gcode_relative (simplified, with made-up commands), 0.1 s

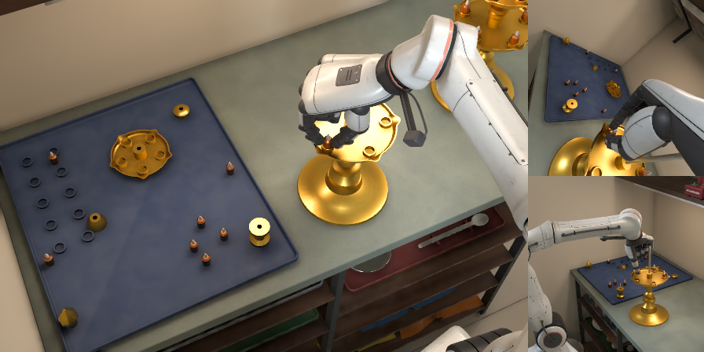R 495 -23 219, 13 -7 -99, 75 65 5, 2, tips 21 48 176, 23 80 178, 9 64 89, -14 61 80, -31 59 72. Base. Camera -40 506 1182, 46 -34 -82, -60 -80 -1

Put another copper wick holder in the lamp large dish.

G91 G1 X0.0 Y0.0 Z0.0 A0.0 B0.0 C0.0 S1.3
M100 (thumb) 0.1 -4.2 1.1
M100 (index) -0.1 4.0 1.0
